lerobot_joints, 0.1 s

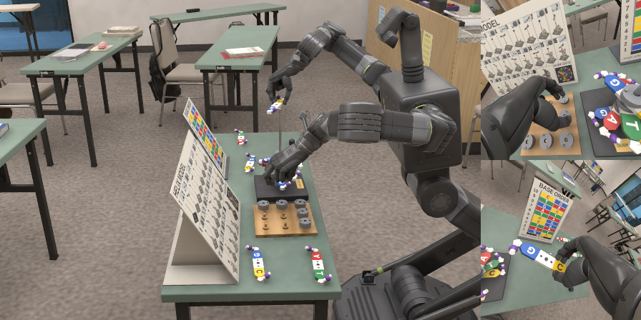R joints 137 50 -99 124 83 -96 95, 452 -205 266, 1 2 -100, 91 -42 0, 21, tips 15 28 124, 24 63 125, 7 64 125, -10 43 56, -22 42 51. L joints 125 40 -120 131 52 -67 127, 468 100 110, 9 -30 -95, -95 -30 1, 45, tips 15 -17 125, 24 -76 126, 7 -77 126, -10 -40 66, -21 -39 60. Torso joints 174. Base. Camera 553 1537 821, 2 -91 -41, -100 -1 -3
{"right_j1.pos": 136.7, "right_j2.pos": 50.0, "right_j3.pos": -99.1, "right_j4.pos": 124.3, "right_j5.pos": 82.7, "right_j6.pos": -96.3, "right_j7.pos": 95.0, "right_grip.pos": 21, "right_thumb_x.pos": 14.6, "right_thumb_y.pos": 28.2, "right_thumb_z.pos": 124.4, "right_index_x.pos": 24.1, "right_index_y.pos": 63.5, "right_index_z.pos": 125.2, "right_middle_x.pos": 6.6, "right_middle_y.pos": 64.1, "right_middle_z.pos": 125.0, "right_ring_x.pos": -9.9, "right_ring_y.pos": 42.9, "right_ring_z.pos": 55.6, "right_little_x.pos": -21.8, "right_little_y.pos": 41.8, "right_little_z.pos": 51.0, "left_j1.pos": 125.3, "left_j2.pos": 39.5, "left_j3.pos": -120.4, "left_j4.pos": 131.3, "left_j5.pos": 52.1, "left_j6.pos": -66.8, "left_j7.pos": 126.8, "left_grip.pos": 47, "left_thumb_x.pos": 14.9, "left_thumb_y.pos": -16.7, "left_thumb_z.pos": 124.5, "left_index_x.pos": 24.0, "left_index_y.pos": -76.3, "left_index_z.pos": 125.6, "left_middle_x.pos": 6.5, "left_middle_y.pos": -76.5, "left_middle_z.pos": 125.5, "left_ring_x.pos": -9.7, "left_ring_y.pos": -39.8, "left_ring_z.pos": 66.0, "left_little_x.pos": -21.0, "left_little_y.pos": -38.9, "left_little_z.pos": 59.9, "t1.pos": 173.8, "forward.pos": 0.0, "left.pos": 0.0, "turn_left.pos": 0.0}

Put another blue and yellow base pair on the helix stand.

{"right_j1.pos": 139.1, "right_j2.pos": 39.9, "right_j3.pos": -96.1, "right_j4.pos": 118.3, "right_j5.pos": 89.0, "right_j6.pos": -101.1, "right_j7.pos": 102.8, "right_grip.pos": 6, "right_thumb_x.pos": 16.8, "right_thumb_y.pos": 50.3, "right_thumb_z.pos": 117.5, "right_index_x.pos": 22.3, "right_index_y.pos": 52.1, "right_index_z.pos": 121.3, "right_middle_x.pos": 5.5, "right_middle_y.pos": 54.4, "right_middle_z.pos": 121.3, "right_ring_x.pos": -10.0, "right_ring_y.pos": 43.2, "right_ring_z.pos": 55.3, "right_little_x.pos": -21.5, "right_little_y.pos": 41.8, "right_little_z.pos": 51.1, "left_j1.pos": 124.1, "left_j2.pos": 35.7, "left_j3.pos": -120.2, "left_j4.pos": 131.4, "left_j5.pos": 53.0, "left_j6.pos": -74.2, "left_j7.pos": 137.4, "left_grip.pos": 47, "left_thumb_x.pos": 14.9, "left_thumb_y.pos": -16.8, "left_thumb_z.pos": 124.5, "left_index_x.pos": 24.0, "left_index_y.pos": -76.3, "left_index_z.pos": 125.5, "left_middle_x.pos": 6.5, "left_middle_y.pos": -76.9, "left_middle_z.pos": 125.4, "left_ring_x.pos": -9.9, "left_ring_y.pos": -39.6, "left_ring_z.pos": 65.9, "left_little_x.pos": -21.6, "left_little_y.pos": -38.9, "left_little_z.pos": 60.0, "t1.pos": 174.9, "forward.pos": 0.2, "left.pos": -0.1, "turn_left.pos": 0.0}
